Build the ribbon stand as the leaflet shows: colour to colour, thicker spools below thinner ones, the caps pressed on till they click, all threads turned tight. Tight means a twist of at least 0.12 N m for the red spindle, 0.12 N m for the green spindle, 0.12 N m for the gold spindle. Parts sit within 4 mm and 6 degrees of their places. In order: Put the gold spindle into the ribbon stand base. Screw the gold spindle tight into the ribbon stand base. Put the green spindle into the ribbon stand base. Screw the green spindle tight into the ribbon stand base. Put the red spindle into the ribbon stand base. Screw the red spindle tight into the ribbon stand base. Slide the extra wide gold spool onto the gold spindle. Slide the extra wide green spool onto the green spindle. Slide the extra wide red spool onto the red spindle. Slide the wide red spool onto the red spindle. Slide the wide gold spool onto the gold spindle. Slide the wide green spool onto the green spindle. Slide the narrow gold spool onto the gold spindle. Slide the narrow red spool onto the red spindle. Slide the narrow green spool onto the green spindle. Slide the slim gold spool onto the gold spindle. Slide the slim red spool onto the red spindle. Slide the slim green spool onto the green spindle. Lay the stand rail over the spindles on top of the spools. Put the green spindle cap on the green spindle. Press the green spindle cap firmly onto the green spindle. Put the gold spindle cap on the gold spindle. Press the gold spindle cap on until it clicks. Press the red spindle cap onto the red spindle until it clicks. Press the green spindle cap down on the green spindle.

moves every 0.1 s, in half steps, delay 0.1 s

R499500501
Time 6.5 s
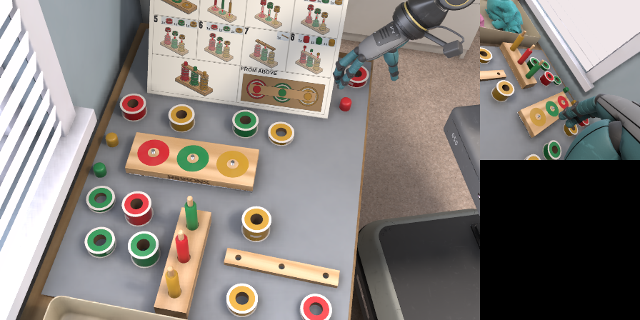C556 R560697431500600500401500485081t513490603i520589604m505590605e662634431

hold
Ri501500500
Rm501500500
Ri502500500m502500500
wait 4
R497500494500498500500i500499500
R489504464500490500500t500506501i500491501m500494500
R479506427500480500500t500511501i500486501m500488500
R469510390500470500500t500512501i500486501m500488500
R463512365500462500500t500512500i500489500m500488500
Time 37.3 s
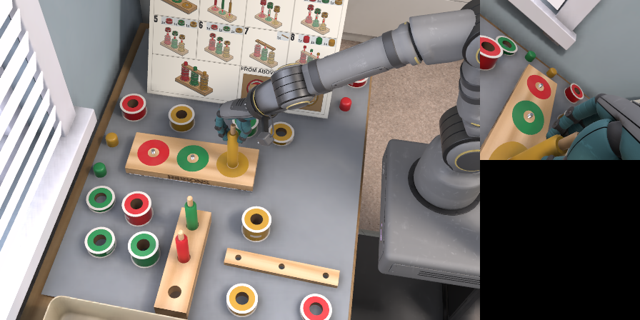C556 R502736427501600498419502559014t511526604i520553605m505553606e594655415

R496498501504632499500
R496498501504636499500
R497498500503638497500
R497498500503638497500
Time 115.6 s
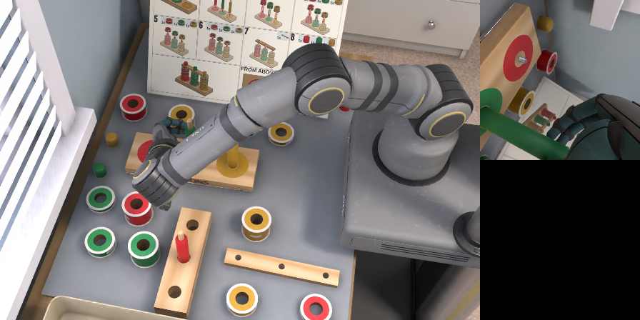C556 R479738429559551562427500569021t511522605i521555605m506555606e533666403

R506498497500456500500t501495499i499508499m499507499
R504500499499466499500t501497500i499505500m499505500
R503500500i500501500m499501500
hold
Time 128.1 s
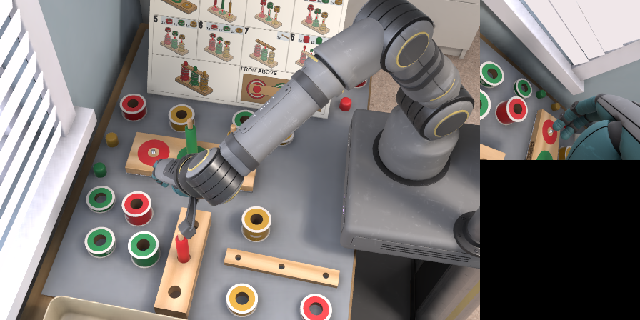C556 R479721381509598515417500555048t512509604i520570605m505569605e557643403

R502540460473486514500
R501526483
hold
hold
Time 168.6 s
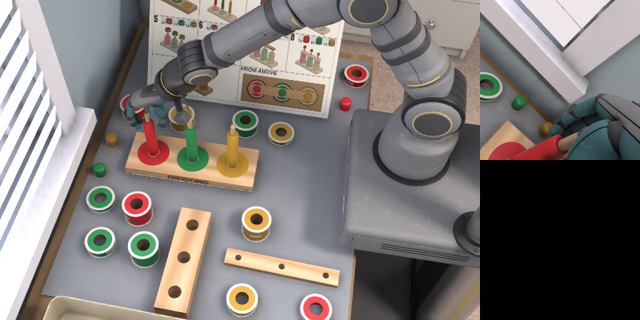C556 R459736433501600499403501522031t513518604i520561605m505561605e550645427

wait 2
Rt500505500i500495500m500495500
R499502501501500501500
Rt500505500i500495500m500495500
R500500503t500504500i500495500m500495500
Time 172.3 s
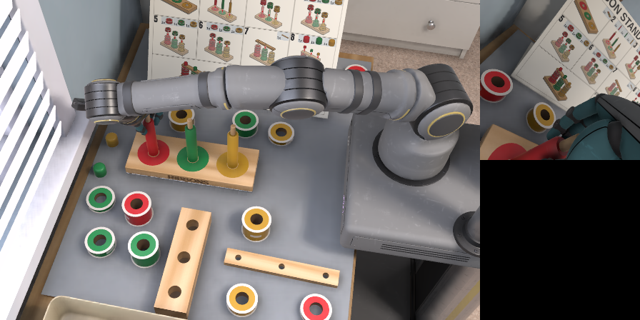C556 R459737434500600500547500589020t512523604i520554605m505554605e527678408

R501498501499416501500t500495500i500506500m500506500
R503498500499396501500
R503498500499384501500t500497500
R503498500500380500500m501502501
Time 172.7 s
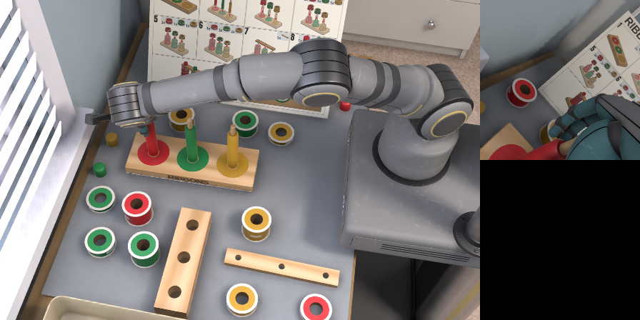C556 R459737434500600499495501600029t512518604i520560605m505560605e536661404

R503498500500380500500e564418531
R501500499500380500500
R501500499499380501500
R501500499499382501500
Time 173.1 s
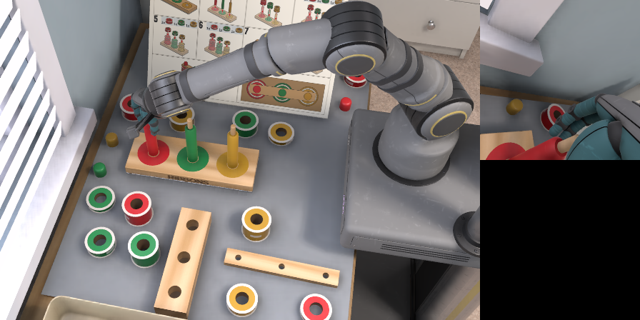C556 R459737434501600500433501574030t513518604i520560605m506561605e545649410

R501500501499392501500
R500498503499406501500
R497496503497438503500
R497494503497468503500
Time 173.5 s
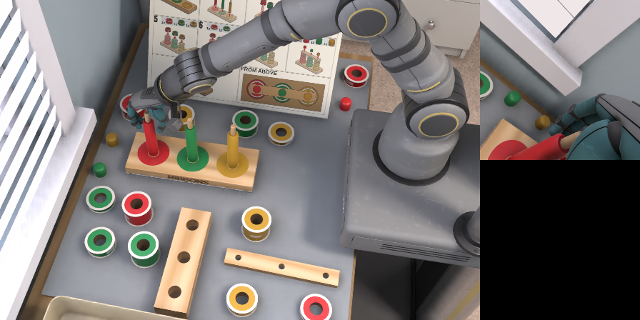C556 R460737434501600500405501531030t513518604i520560605m506561605e549645421

hold
hold
hold
R500500503
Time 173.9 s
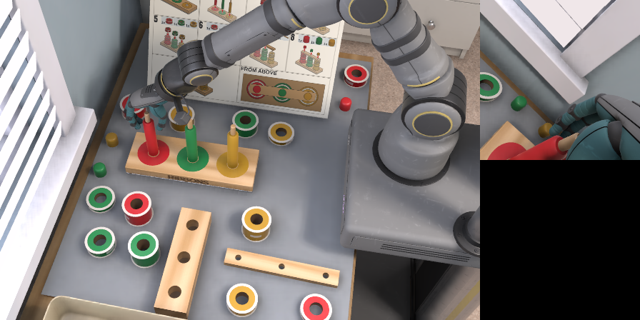C556 R459736434500600499403500522030t513518604i520560605m506561605e550645427

Rt500505500i500495500m500494500
R500502503t500510500i500490500
R499502501501500501500t500505500i500495500m500494500
Rt500504500i500495500m500494500
Rt500501499i500499499m500498499
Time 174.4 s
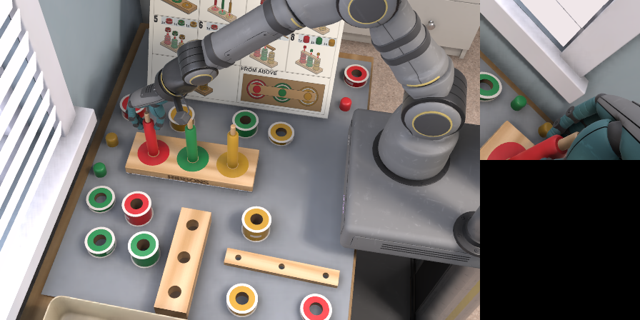C556 R459737434500600499403500522019t513523605i520554605m506556606e550645427

Rt501507498i499497499m500497498
Rt501512496i499495498m499496497
Rt501513496
R501500501499514499500i499494499
R501500501499540499500m500496499
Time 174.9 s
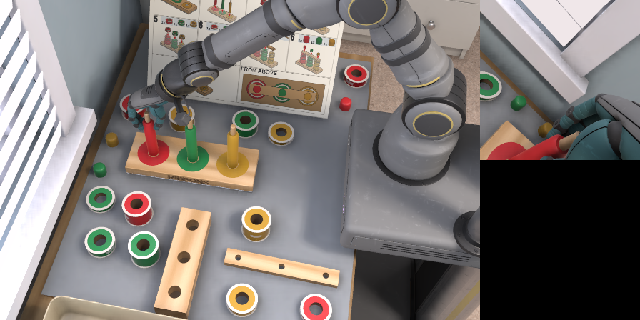C556 R459737434500600500403500524016t512525604i520553605m505552604e550645426

R499500501500570497500t502511497
R499498501501596499500i499493498
R499498501503612500500
R499498501504618502500e462546423
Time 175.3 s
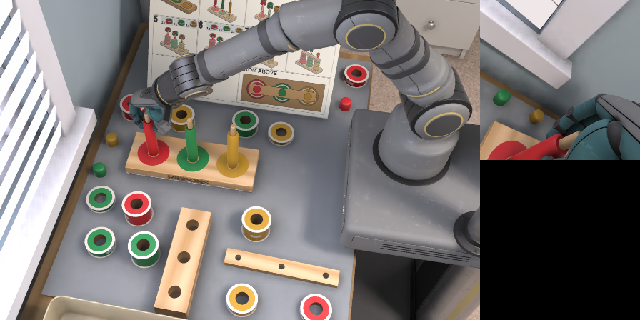C556 R459737434501600498424502565015t512525604i520553605m505552604e547648412

R499498501504620502500
R499498501503622500500
R499498501503622500500
R499498501501622501500
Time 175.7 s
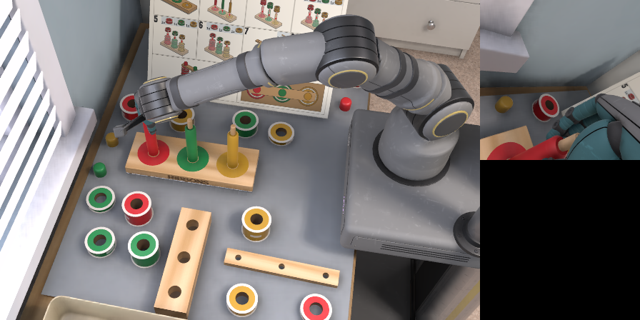C556 R459737434500600500482500598015t511524604i520552605m505551604e538658404

R499498501501616501500
R499498501500604500500t505513497m500497499
R500500503499578499500
R500500503499546499500
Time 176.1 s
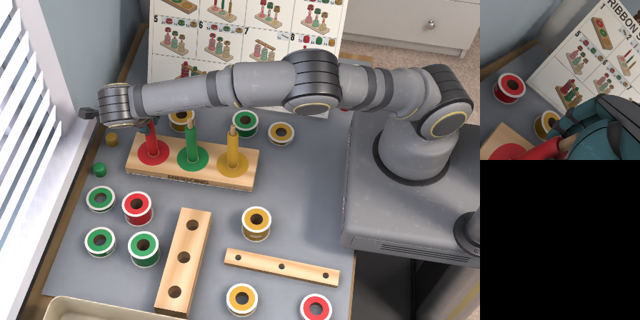C556 R459737433499600500541500591015t510525604i520552605m505552605e528675406

hold
hold
hold
Rt506511497m500496498
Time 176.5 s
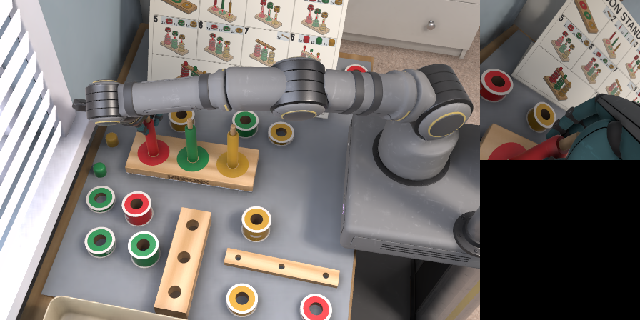C556 R459737433500600500549500587015t510525604i520553605m505552605e526678408

Rt505509498i499495499m500497499
R498500504499502499500t502503500i500498500m500499500
Rt499500500i500501500m500501500
R500500506t500499500m500501500
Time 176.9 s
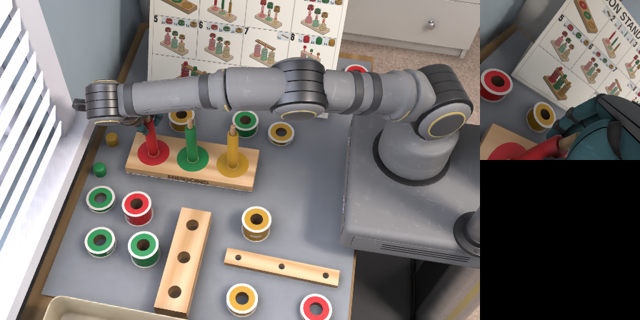C556 R459737433500600500550500587016t510524604i520553606m505553605e526679408

R500500506499496499500t500498500i500502500m500502500
R501498504499474499500t501498500i500503500m500502500
R500498503499446501500t501495500i500506500m500506500
R501498501499416501500t503495500
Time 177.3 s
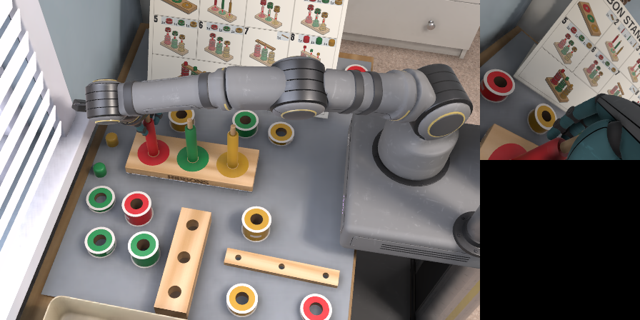C556 R459737434500600500539500592023t510521604i520557606m505556605e528675406

R501498501499396501500
R503500500500384500500t502498500
R503500500500380500500t501500500i500501500
R503500500500380500500
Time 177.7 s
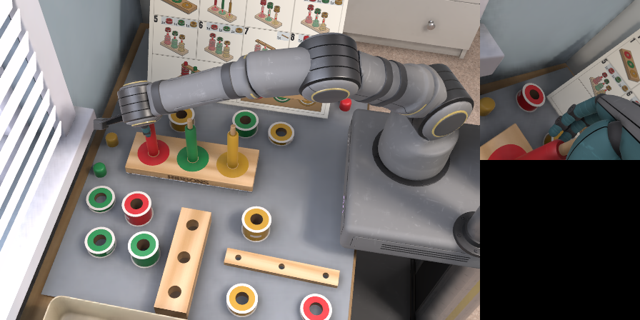C556 R459737434501600500479500598030t512517604i520560605m505560605e539658404

R501500499499380501500
R501500499499380501500m500501500
R500500500497382500500
R501498501499392501500
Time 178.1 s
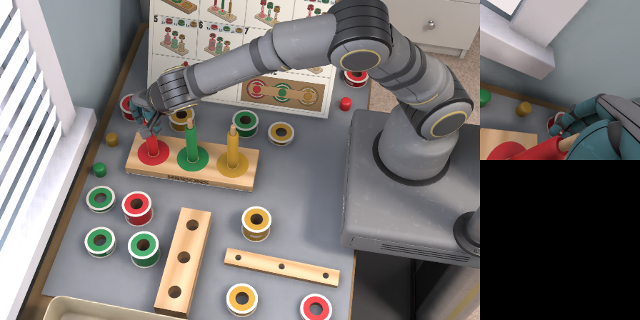C556 R459737434502600500421501562030t512518604i520561606m505561605e547648412

R500496503499408501500
R498494504498438504500
hold
hold
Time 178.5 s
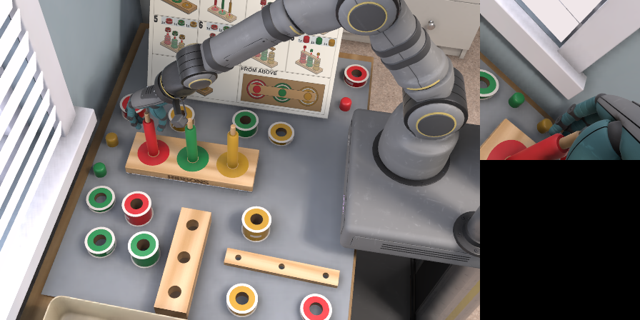C556 R459737434500600500403500524031t512518604i520561606m505561605e550645425

hold
hold
hold
R500500500500500500500t500505500i500494500m500495500
R499500499500498500500m500490500
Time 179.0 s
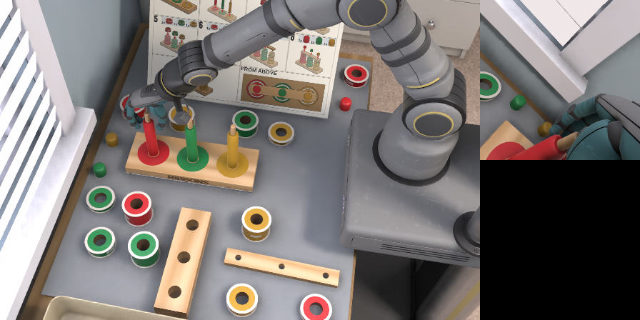C556 R459737434500600499403500523030t512518604i520561606m505561605e550645426

Rt500505500i500494500m500495500
R500500500t500504500i500494500m500495500
Rt500504500m500497500
Rt500501500i500499500m500499500
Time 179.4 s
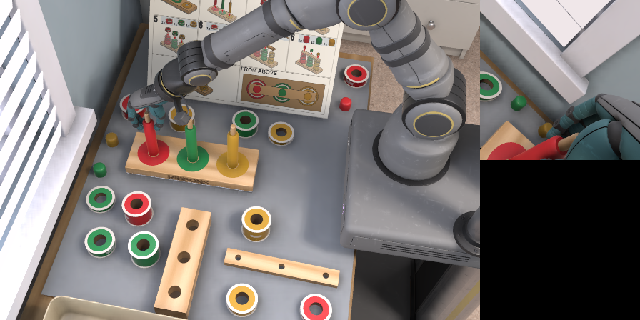C556 R459737434500600500402500522019t513523605i520554606m505554605e550645426

Rt501506499i499497499m500498499
R500500500500504500500t501511497i499495498m500496498
R500502500500528500500t501513496i499494497m500495497
R500502500500554500500t501514496i499492498m500493498
R500500500501584499500t501511497i499493498m500494498e481514406
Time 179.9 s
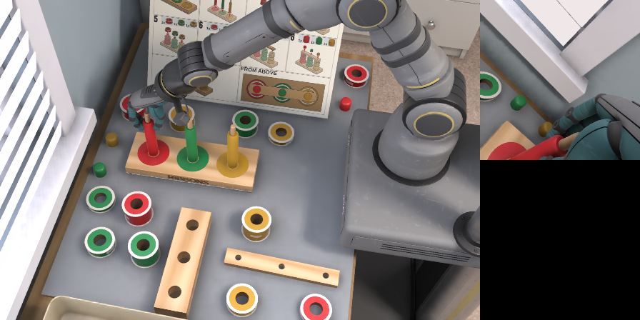C556 R459737434500600499404501529015t512525604i520553605m505552605e549645421

R499498501501604499500t502512497i499492498m500493498
R499498501503616500500
R499498501504622502500t503513496
R499498501504622502500
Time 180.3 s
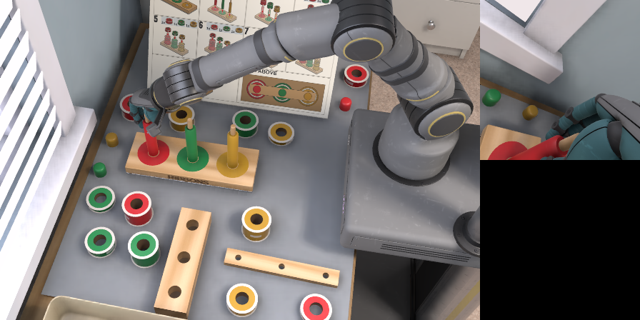C556 R459737434501600499436502577015t512524604i521551605m505551605e544651407

R499498501503622500500
R500498500501622501500
R500498500500620500500
R500500500500610500500
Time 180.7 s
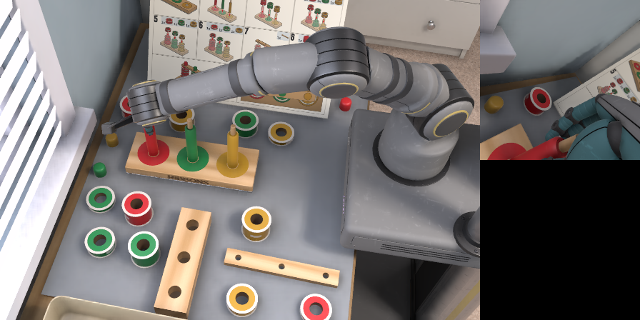C556 R459737434500600500491500600015t511524604i521551605m505551605e537660403

R500500500500594500500
R500500500500562500500
hold
R499498501499512499500t505514496i498494498
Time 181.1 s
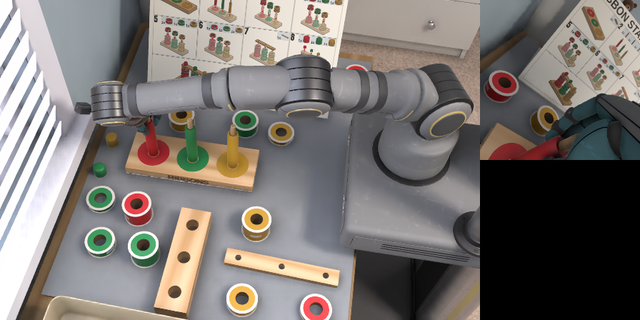C556 R459737434499600500547500588014t511525604i521551605m505552605e527678407

hold
hold
hold
hold
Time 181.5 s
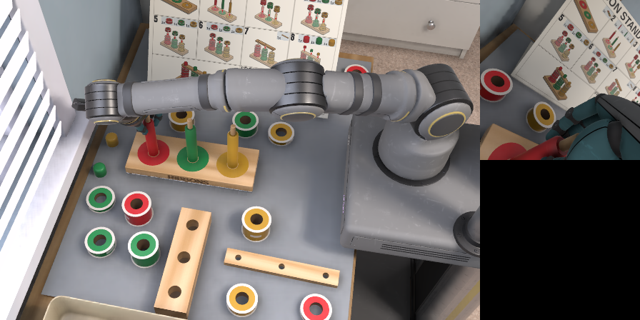C556 R459737434500600500550500587015t512525604i520552605m505552605e526679408

R500500503t502507498i499496499m500496498
Rt499500500i500499500m500499500
Rt500499500i500501500m500501500
R499498501500494500500t500499500i500502500m500502500
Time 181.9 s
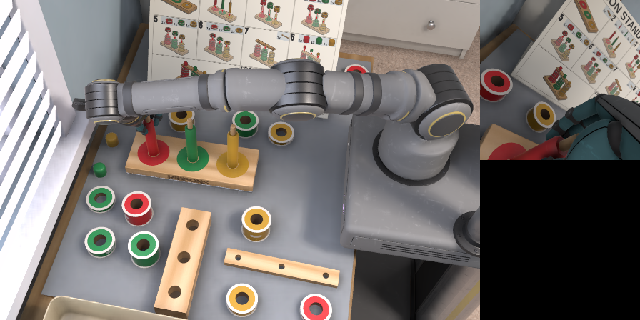C556 R459737434500600500550500587016t511523604i520552606m505552605e526679408

R500498500500472500500t501498500i500503500m500503500
R500498500500444500500t501498500i500503500m500503500
R501498501500416500500t501494500i500507500m500508500
R501498501500396500500t500496500
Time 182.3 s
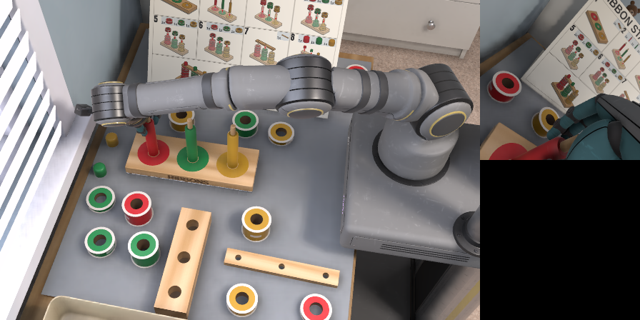C556 R459737434500600500533500594022t512521604i520555606m505556606e528674405

R503498500500386500500t500497500m500504500
R503500500499382501500
R503500500497380500500
R503500500497380500500
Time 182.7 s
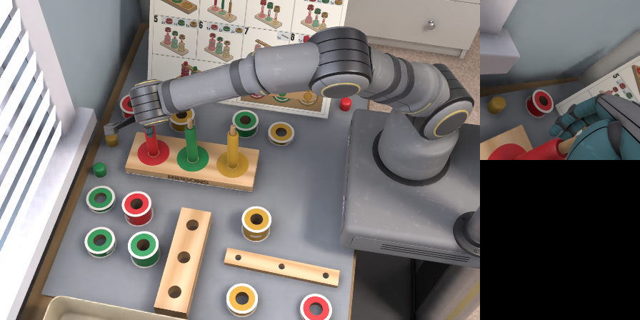C556 R459737434500600499461501592031t512518604i520561606m505561606e541654404

R501500499499380501500
R501500499499382501500
R500500500499392501500
R498496504500406503500
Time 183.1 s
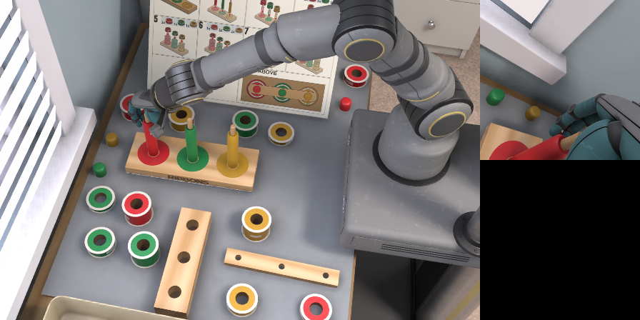C556 R460737433502600499412502548031t512518604i520561606m505561606e548646415

R498494504500438503500
hold
hold
R499498501497498500500
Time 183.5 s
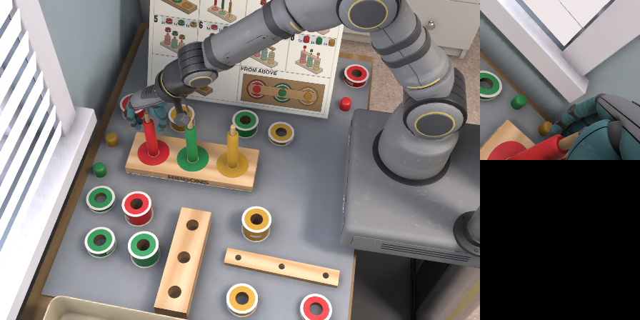C556 R460737433501600500403500522031t512518604i520561606m505561606e550645425

hold
hold
R499500501
Rt501506500i500494500m500494500
R499502501501500501500
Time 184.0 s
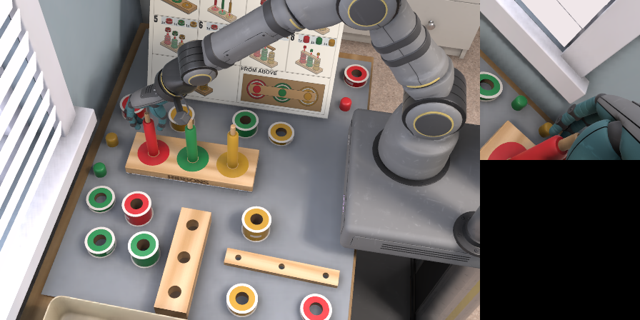C556 R459737434501600499402501522031t512518604i520561606m505561606e550645426

Ri500494500m500494500
Rt500505500i500494500m500494500
Rt500501500i500499500m500499500
Rt500505499i500498499m500498499
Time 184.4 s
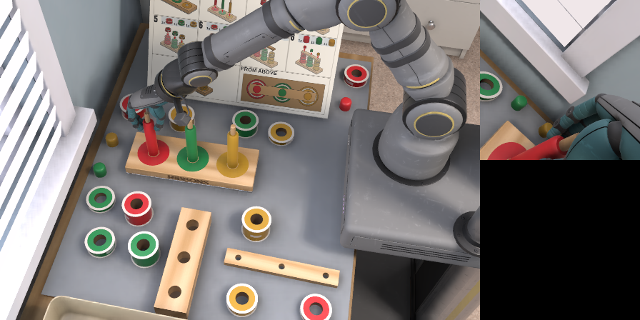C556 R459737434500600500402500522018t513523605i520554606m505554606e550645425

Rt501510497i499496498m500496497
Rt501513496i499494498m500495497
R500500503500514500500
R500500503500540500500t501513496i499493498m500494498
R499500501500570500500
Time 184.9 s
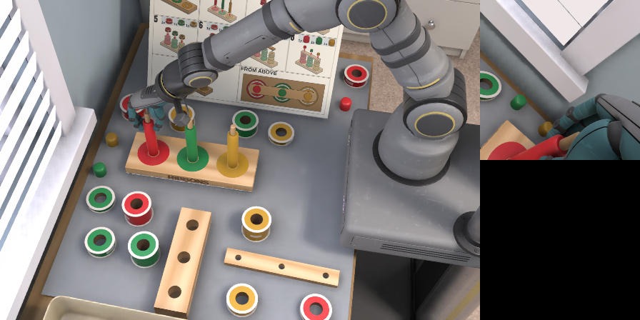C556 R459737434500600500404500529015t513525604i520553605m505553604e549645422

R499498501500596500500e479522397
R499498501501612501500
R499498501501618501500
R500498503504620502500
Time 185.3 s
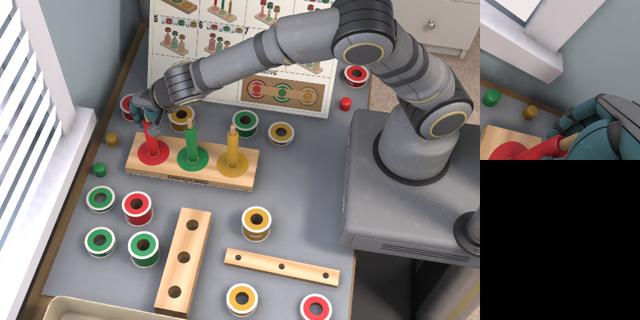C556 R459737434500600499436501577015t512525604i520552605m506552605e545650407

R500498503503622500500
R500498503503622500500
R500498503500622500500
R500498503500614500500
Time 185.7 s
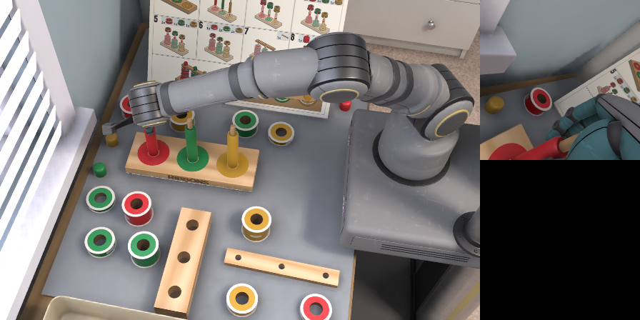C556 R459737434499600500500500600015t510524604i520551605m506552605e536663401

R501498501500604500500t505514496i499496499
R501498501499578499500
R501500501499548499500t508513496
hold
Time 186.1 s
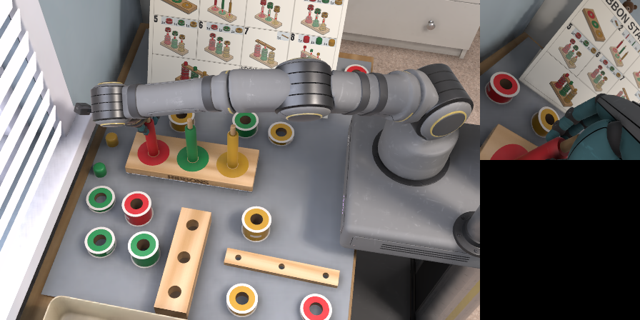C556 R459737434499600501546500589015t509525604i520551605m506554605e527678406

hold
Rt509513497m499492497
hold
hold
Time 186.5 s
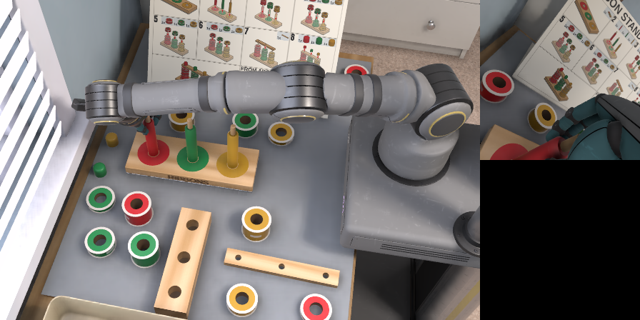C556 R459737434499600500549500587015t509525604i520551605m506554605e526679407

Rt510513496
R504500502
hold
hold
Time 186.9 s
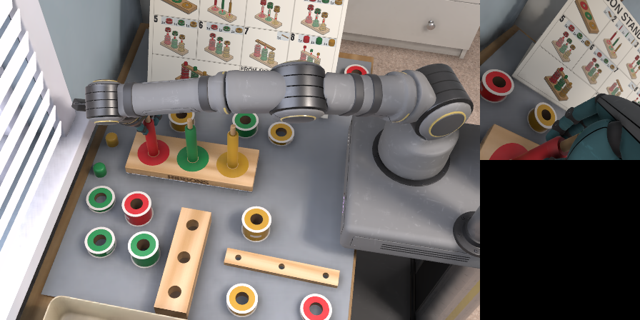C556 R459737434499600500549500587015t510525604i520551605m505553605e527679406

R503500503
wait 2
Rt507510497i499496499m499495498
Rt502504499i500499499m500498499
R501500501499502499500t499500500i500501500m500501500
R501500501499498499500t500499500m501502500
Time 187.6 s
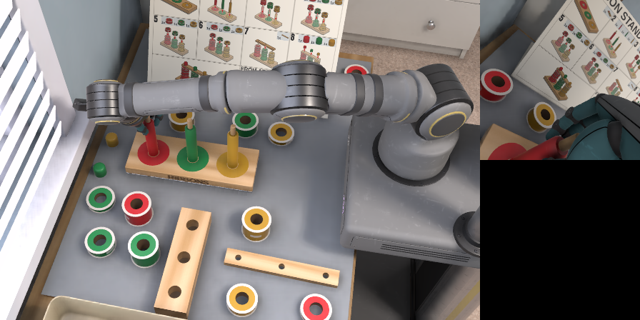C556 R459737434500600500549500587017t511524604i521553605m505553605e527679406

R500500503495482491500t500498500i500502500m500503500
R497498503494462484500t501498500i500502500m500503500
R494498503491442476500t501495500i500506500m500506500
R494500503491430467500i500506500
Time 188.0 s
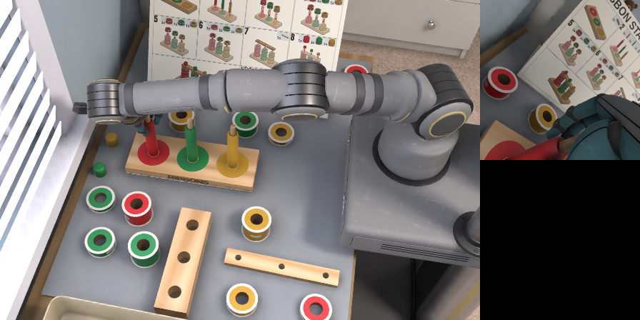C556 R459737434507600498534500594023t511521604i520555605m505557605e527678406

R494500500493422463500t501497500m500504500
R494500497497420462500t501499500
R494500497502418463500t501500500
R496500496506418462500
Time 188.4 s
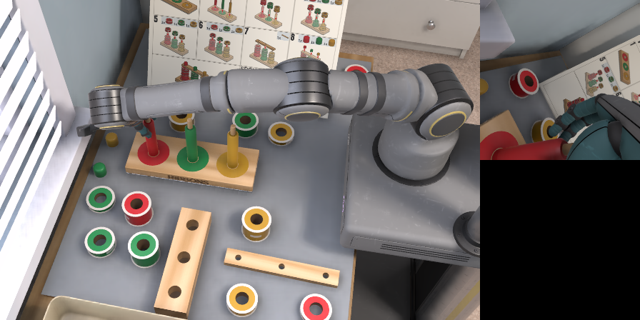C556 R459737434529596504489499599030t512518604i521560605m505560605e528676405

R497502494510418464500
R498502491514418465500
R499502493518418467500
R500502492523418468500
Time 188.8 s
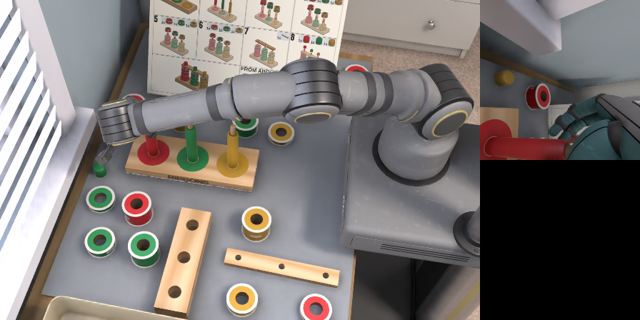C556 R459737433541587527445500583030t512518604i521560605m505560605e531671400

R502502493527418473500
R503502492529418476500
R506504492531418480500
R507504493533418483500
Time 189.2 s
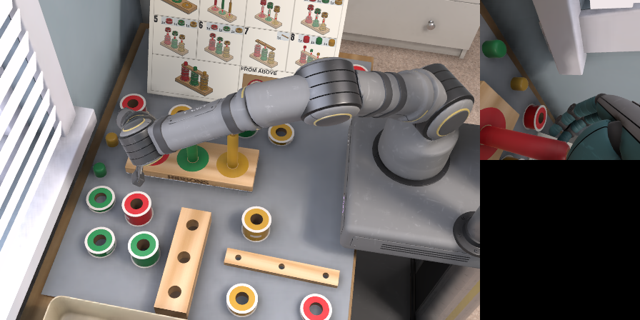C556 R459737433532574559413499549030t512518604i521560605m505561605e537664394

R509504495536418489500
R510504496536418492500e552478447
R510504496534426496500e551494440
R511506498530436497500
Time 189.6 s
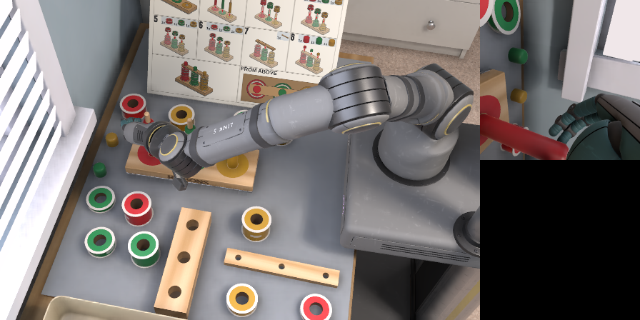C556 R459737433502558581400498504030t512518604i521560605m505561605e546660386

R509504498520458498500
hold
hold
hold
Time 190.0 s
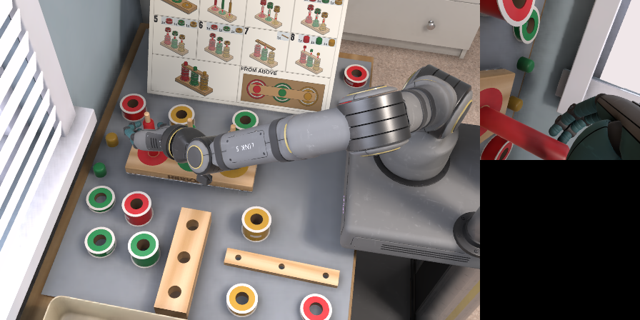C556 R460738432488551585401500486030t512518604i521560605m505561605e550662379

hold
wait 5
R499500501499500499500t501505500i499496500m500495500
hold
R499500501499498499500i500496500
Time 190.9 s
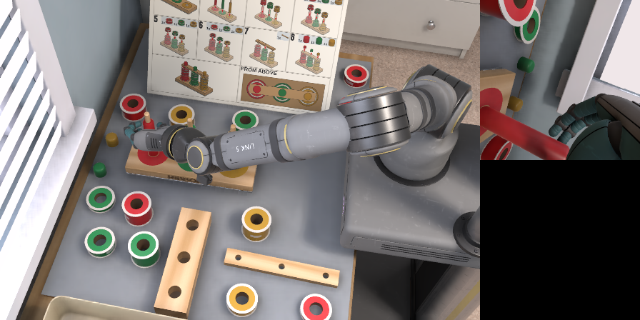C556 R460738432488551585401500486026t512520604i520558605m505558605e550662380

R499500501t500504500i500496500m500495500
Rt500503500i500496500m500495500
Rt500499500i500496500m500495500
Rt500501500i500501500m500499500
Rt501512497i499496499m500495498
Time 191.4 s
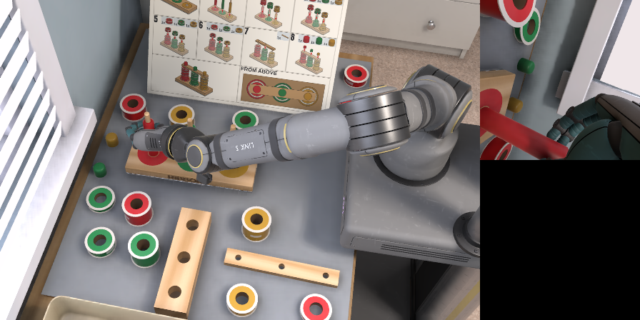C556 R459738432487552585401500485017t513524604i520554605m506554606e550662380

Rt502523492i498491497m499491495
R500498503499502501500t503529488i498486495m499487493
R496498501499514501500m499487493
R493498501500528500500i498486495m500486494
R493498501500538500500
R493498501500544500500t504528488
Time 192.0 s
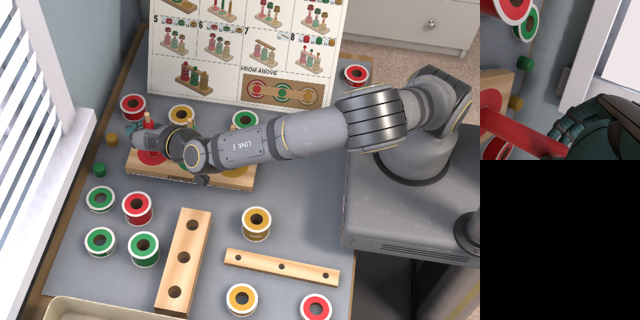C556 R459738432494552585400500494015t512524604i519552605m506552605e547662382

R494498503500544500500t504529487i499488496
R494498503500546500500
R496498504500544500500
R496498504499546499500
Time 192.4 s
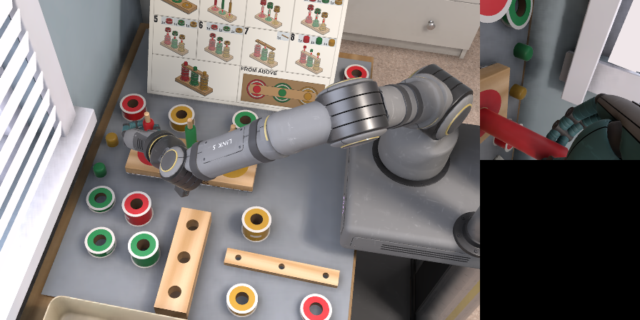C556 R459738432513552585401499515015t512524604i520551604m507552605e542665385

R496498504499544499500t505530487i498491497
R497500506499542499500
R498500504500530500500
R501500504500518500500
